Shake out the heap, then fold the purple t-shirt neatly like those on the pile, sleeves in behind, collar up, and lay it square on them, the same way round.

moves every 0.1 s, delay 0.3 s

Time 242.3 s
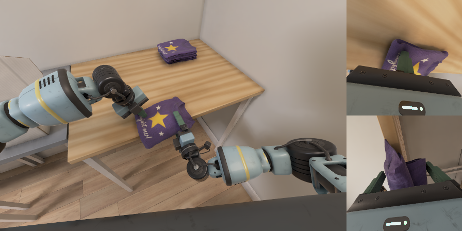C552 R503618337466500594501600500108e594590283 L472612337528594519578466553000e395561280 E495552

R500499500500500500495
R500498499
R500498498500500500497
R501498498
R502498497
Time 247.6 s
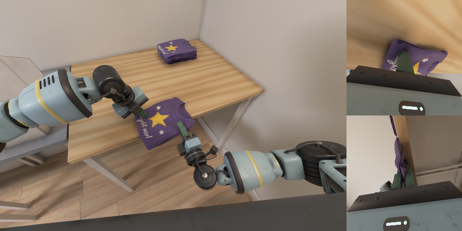C552 R507613329465499594499600500008e600590281 L472612337528594519578466553000e395561280 E495552

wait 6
L499493500
L498485499
L497480498
L496479497500500499500
L495481495502500496500
L493482492504500492500
L491483487504500489500
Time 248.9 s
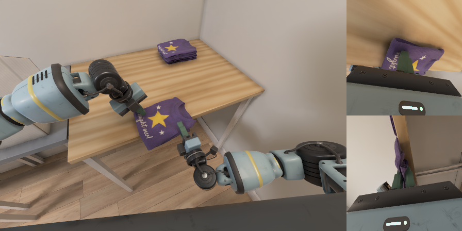C552 R507613329465499594499600501008e600590281 L471606337528594519578466553000e394558280 E495552

L489483483504500489500
L487484478504500489500
L485484476504500489500
L484485475505500490500
L484485474505501490500
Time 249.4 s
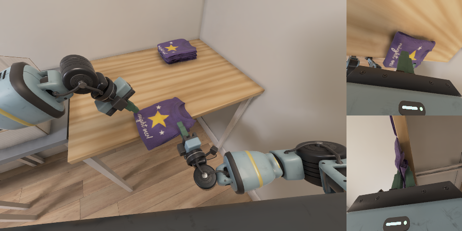C552 R507613329465499594499600500008e600590281 L467596331541588525572452551000e383557271 E495552

L485487474504501489500
L485489475504500489500e476492458
L487491478504500490500e480490461
L490493483504500490500
L494496491
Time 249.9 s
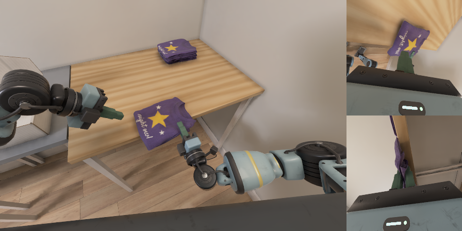C552 R507613329465499594499600500008e600590281 L458588317558575532560434545000e368557251 E495552

hold
hold
hold
L500500500
hold
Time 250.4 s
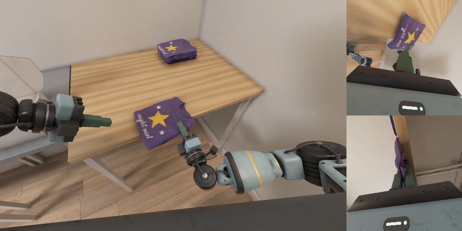C552 R507613329465499594499600500008e600590281 L454584310567565536551425542000e361554237 E495552

L501500500500501499500
L502501500
L506502499501501498500
L510503498503503496500
L514504497503504494500
L518504496504504493500
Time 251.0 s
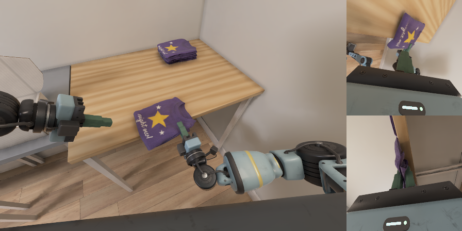C552 R507613329465499594499600500008e600590281 L454585310568564536550424541000e361554237 E495552

L521505495505505492500e502506503
L523505494506505490500e503507503
L524504494507504488500e504512502
L525504493507503487500e504513502
L525503492508502487500e505514503
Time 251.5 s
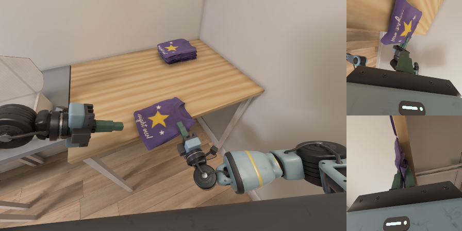C552 R507613329465499594499600500008e600590281 L464587307578552535543415531000e362557238 E495552

L524502491509501486500e505515502
L522502491509499485500e506517501
L519501492509497485500e507518500
L517501492509494486500e507519499
L512502493508491487500e507519498
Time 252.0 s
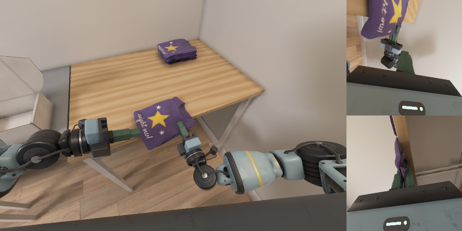C552 R507613329465499594499600501008e600590281 L477588303589526537521404516000e364564239 E495552

L509502492508489487500e507519497
L504504493507487489500e508519496
L500506494505485491500e508519495
L497508494504484493500e508519495
L494510493503483495500e508518494
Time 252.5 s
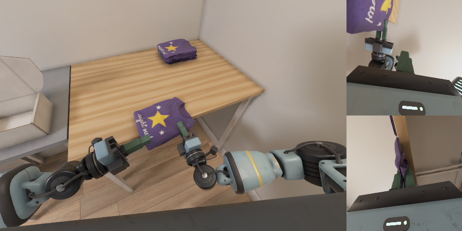C552 R507613329465499594499600500008e600590281 L484590299585496553495400501000e368575239 E495552

L491513492502482497500e509518493
L488514492500482498500e508517492
L487515491499482500500e508516492
L486516490498483502500e508514492
L487516489497485502500e507513492
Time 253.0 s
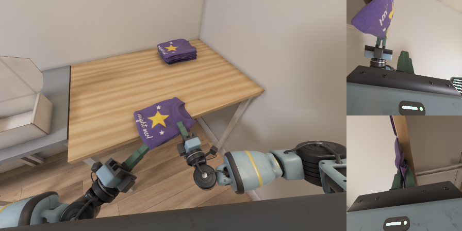C552 R507613329465499594499600500008e600590281 L481595295563486576486401492000e373584236 E495552

L487516488496486503500e507512492
L488515489496487504500e507511493
L489513490496489504500e506509494
L490512490497491504500e505507494
L492509492497493503500e504506495
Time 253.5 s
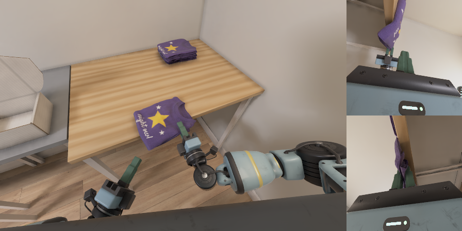C552 R507613329465499594499600501008e600590281 L474603289541491591492400494000e377592231 E495552

L495507494497495502500e503504497
L497505496498497502500
L498502498
hold
hold
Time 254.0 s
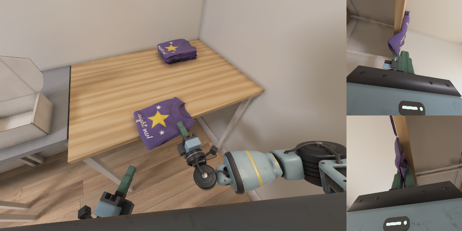C552 R507613329465499594499600501008e600590281 L469609284526500596500400500000e379596228 E495552

hold
L501503503500500500518
L502506506500499500537
L503507508
L503508509500500499538
L504509511
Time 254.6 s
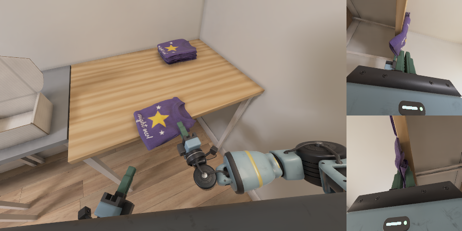C552 R507613329465499594499600500008e600590281 L469610284526500597500400500010e379596228 E495552

L505510512500500500527
L505509512
L504507513500500500522
L504506513
L504504513
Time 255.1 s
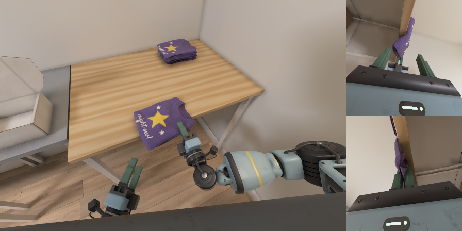C552 R507613329465499594499600500008e600590281 L472615290525500597500400500073e382598231 E495552

L505501514e505501511
L504501515e505500512
L504500517
L505500518
L505500519
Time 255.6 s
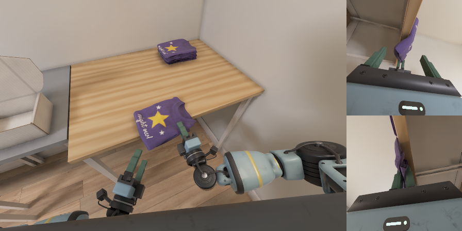C552 R507613329465499594499600500008e600590281 L474617297525500597500400500092e385600235 E495552

L505500519
L505500519
L504500518
L503500516e505498511
L503500513500500500503
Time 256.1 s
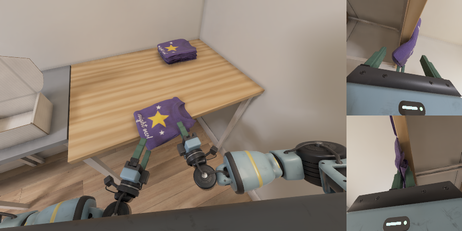C552 R507613329465499594499600500008e600590281 L477617307525500597499400500092e388600240 E495552

L503500510
L502500507500500500495
hold
L500499502500500500491
L500498501
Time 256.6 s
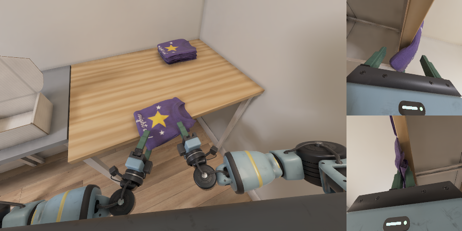C552 R507613329465499594499600500008e600590281 L479617315525500597499400500092e391600245 E495552

L500497501500500500493
L500496501
L500495501500500500493
L500494501
L500494501500500500493
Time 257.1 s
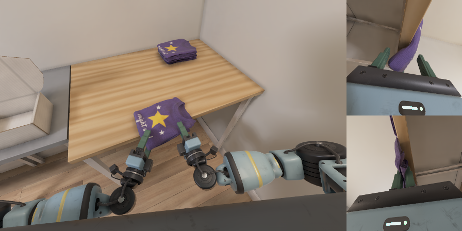C552 R507613329465499594499600500008e600590281 L479616316525500597500400500073e391600246 E495552

L500494501
L500494501500500500494
L500495501
L500495500500500500493
L500496500
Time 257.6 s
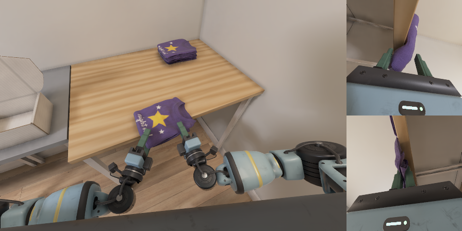C552 R507613329465499594499600500008e600590281 L479613316525500597500400500053e391599246 E495552

L500496500
hold
hold
hold
L500501500500500500494
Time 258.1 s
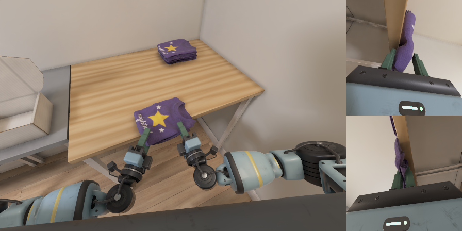C552 R507613329465499594499600500008e600590281 L479610316525500597500400500046e391599247 E495552

L500502500500500500489
L501502499
L501502499500500500493
L500502499
L500502499499500500494
L500502500
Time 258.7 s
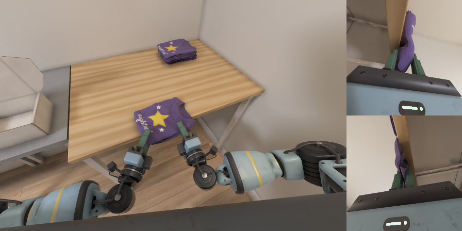C552 R507613329465499594499600500008e600590281 L479611316525500597500400500035e391599246 E495552

L500502500500500500494
L500502500
L500502499500500500494
L500502499
L500502500500500500496
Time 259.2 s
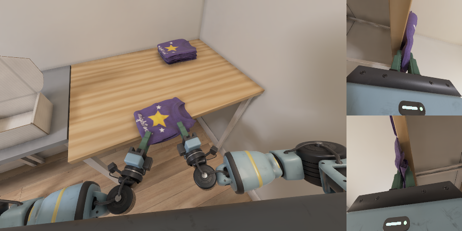C552 R507613329465499594499600500008e600590281 L479612315525500597500400500017e391599246 E495552

L500502500
L500502500
L500502499e499498503
Le499498503
L500501500
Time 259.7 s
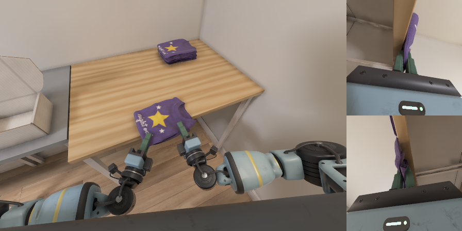C552 R507613329465499594499600500008e600590281 L479613315525500597500400500008e391600246 E495552

hold
hold
hold
hold
hold
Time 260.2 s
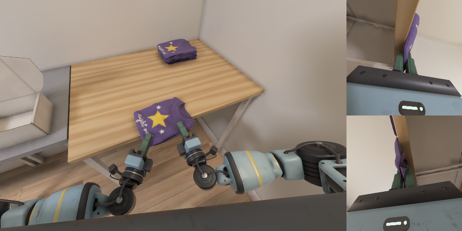C552 R507613329465499594499600500008e600590281 L479614315525500597500400500008e391599246 E495552

E500501
E500514
E500538
E500560
E500565
E500548
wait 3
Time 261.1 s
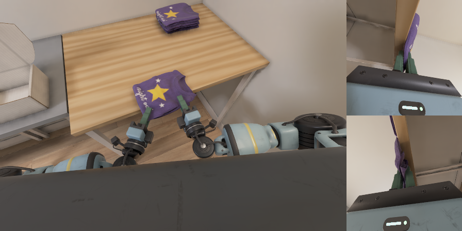C561 R507610332465499594499600500008e600587284 L479611317525500597500400500008e391596249 E495561

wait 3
E500499
E500484
E498457
E497429
E496415
